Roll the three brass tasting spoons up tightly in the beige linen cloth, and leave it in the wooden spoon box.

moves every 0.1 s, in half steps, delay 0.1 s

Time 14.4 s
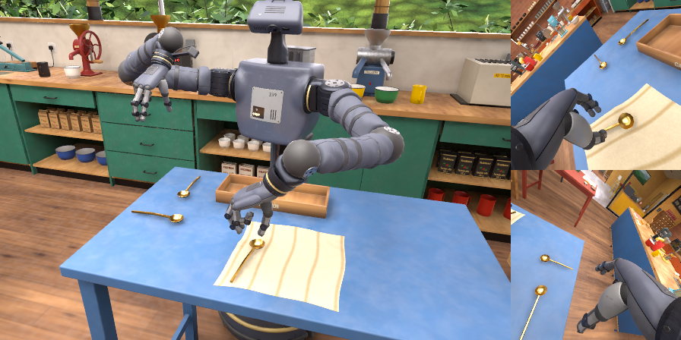C524 R427568505500600500450500414096t515488623i524605624m506606625r490540566l478539560e388552580 L499612420500600500594500467034t515478625i524429625m506429625r490460566l479461560e581574459

L500542500500508500500
L500534500
L500520500
hold
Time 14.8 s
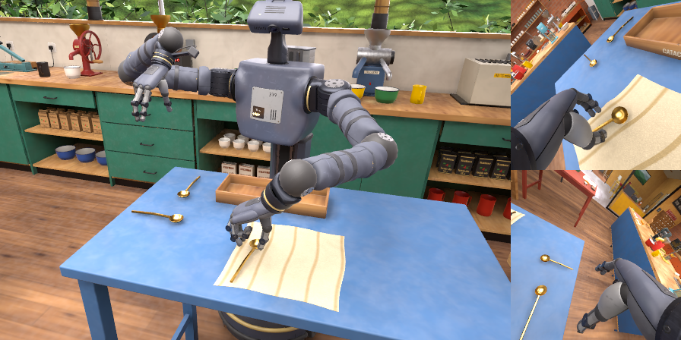C524 R427568505500600500450500414096t515488623i524605624m506606625r490540566l478539560e388552580 L499621420500600500591500459034t515478625i524429625m506429625r490460566l479461560e578578459

hold
hold
L500504500t500494500i500504500m500505500e503494499
L500510500
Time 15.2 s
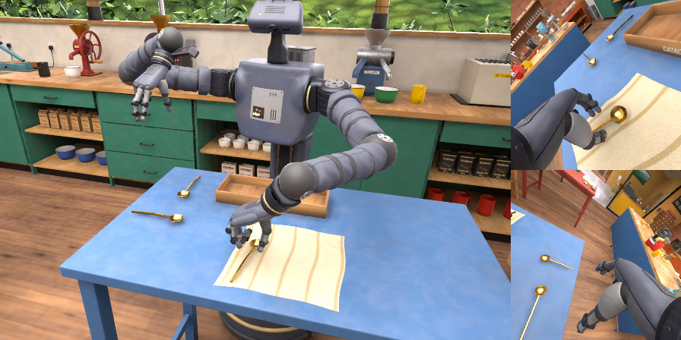C524 R427568505500600500450500414096t515488623i524605624m506606625r490540566l478539560e388552580 L499622420500600500591500459034t515478625i524429625m506429625r490460566l479461560e579578459

L500518500i500504500
L500522500500498500500t500495500i500504500m500505500
L500518500t500496500i500504500m500505500
L500512500t500496500i500504500
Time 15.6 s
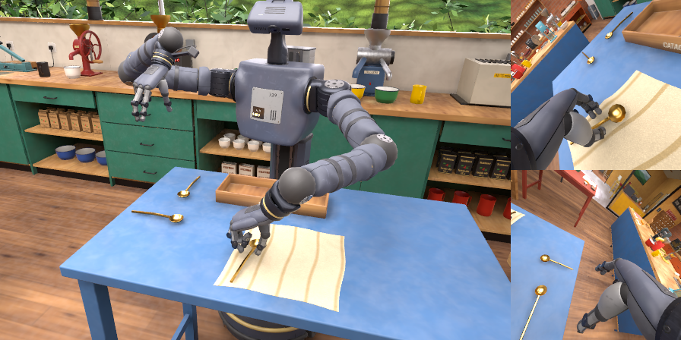C524 R427568505500600500450500414096t515488623i524605624m506606625r490540566l478539560e388552580 L499626420500600500592500460021t515471625i524434625m506435625r490460566l479461560e579579459

L500506500t500495500i500504500m500505500
Lt500495500i500504500m500505500
Lt500495500i500504500m500505500
Lt500495500i500504500m500505500
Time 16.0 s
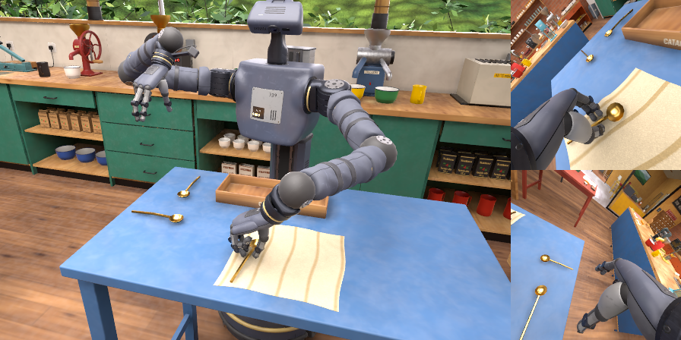C524 R427568505500600500450500414096t515488623i524605624m506606625r490540566l478539560e388552580 L499627420500600500592500460010t515465625i524439625m506442625r490460566l479461560e579579459

Lt500495500i500504500m500505500
Lt499500500i500504500m501500500
Lt500500499i500505500m500499499
L500498500i500505500
